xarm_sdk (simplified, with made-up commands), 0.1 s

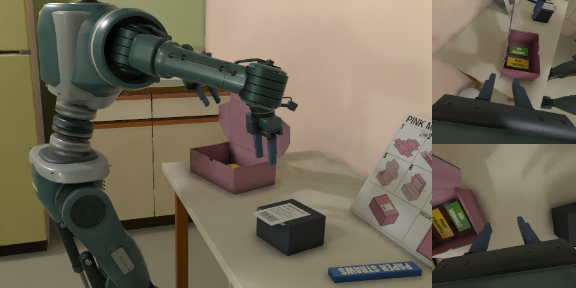R 421 -243 913, 13 0 -99, -7 -100 -1, 56. L 499 173 988, 11 -70 -70, -99 -5 -10, 36. Base. Camera -373 -1259 1320, 51 82 -28, 85 -53 1
right.set_servo_cartesian([420.8, -243.0, 912.9, -179.6, -7.2, -4.2])
right.set_gripper_position(430)
left.set_servo_cartesian([498.9, 173.4, 988.5, -171.6, -44.8, -93.0])
left.set_gripper_position(280)
base.move(0.0, 0.0, 0.0)

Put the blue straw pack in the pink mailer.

right.set_servo_cartesian([412.7, -298.2, 909.9, -179.6, -7.2, -6.7])
left.set_servo_cartesian([499.0, 173.4, 988.4, -171.6, -44.8, -93.0])
